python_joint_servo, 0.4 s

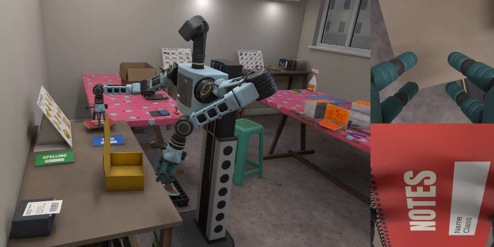R joints 31 54 -19 60 56 -88 67, 472 -545 44, 0 0 -100, 17 -99 0, 112, tips 19 -71 128, 19 73 127, -19 73 127, -19 -71 128. L joints 32 119 -59 136 -93 39 -76, 341 391 151, 31 -8 -95, -24 -97 0, 30, tips 19 23 131, 19 -23 131, -19 -23 131, -19 23 131. Torso joints 693. Base. Camera 659 1337 729, -36 -87 -34, -93 36 6
right.servo_j([0.538, 0.940, -0.332, 1.053, 0.970, -1.542, 1.168])
right.gripper.move(0.112)
right.move_thumb(0.019, -0.071, 0.128)
right.move_index(0.019, 0.073, 0.127)
right.move_middle(-0.019, 0.073, 0.127)
right.move_ring(-0.019, -0.071, 0.128)
left.servo_j([0.562, 2.075, -1.022, 2.373, -1.631, 0.675, -1.333])
left.gripper.move(0.030)
left.move_thumb(0.019, 0.023, 0.131)
left.move_index(0.019, -0.023, 0.131)
left.move_middle(-0.019, -0.023, 0.131)
left.move_ring(-0.019, 0.023, 0.131)
torso.move(0.693)
base.move(0.000, 0.000, 0.000)

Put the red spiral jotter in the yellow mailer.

right.servo_j([0.522, 1.008, -0.301, 1.380, 1.042, -1.740, 1.389])
right.move_thumb(0.019, -0.037, 0.135)
right.move_index(0.019, 0.021, 0.134)
right.move_middle(-0.019, 0.021, 0.134)
right.move_ring(-0.019, -0.020, 0.134)
left.servo_j([0.560, 2.072, -1.023, 2.371, -1.634, 0.673, -1.332])
left.move_thumb(0.019, 0.024, 0.131)
left.move_middle(-0.019, -0.024, 0.131)
